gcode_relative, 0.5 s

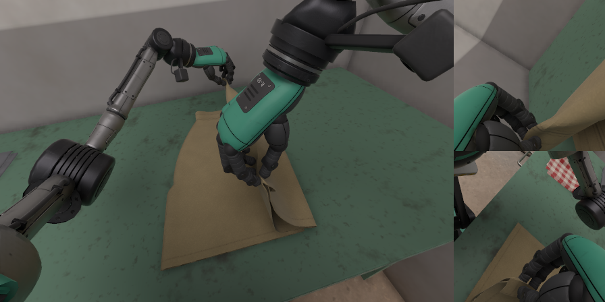R 366 50 980, 9 -16 -98, -52 83 -19, 0, tips 16 42 123, 22 57 125, 5 58 125, -13 51 122, -28 53 110. L 746 230 921, 43 -13 -89, -50 79 -35, 0, tips 16 -41 123, 21 -57 125, 4 -56 126, -12 -51 122, -28 -53 109. Base. Head 18 32. Camera 187 28 1203, 66 26 -70, 30 -95 -7

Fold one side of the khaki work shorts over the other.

T1 G91 G1 X-24.3 Y40.2 Z-44.2 A-3.7 B-2.1 C0.1 S0.0
T2 G91 G1 X-13.2 Y23.1 Z-21.4 A-3.8 B-1.9 C0.1 S0.0
